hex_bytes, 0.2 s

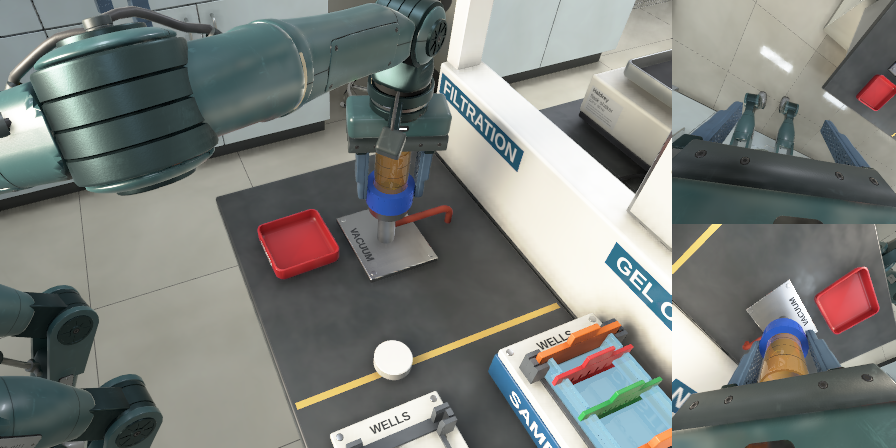R 66 451 487, -1 100 0, -100 -1 -5, 59. L -279 316 669, 0 100 0, 67 0 -74, 110. Camera 554, 0 73 68, 100 1 0

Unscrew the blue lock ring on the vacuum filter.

7FF8008007FD8082E68D6800800800800800800000
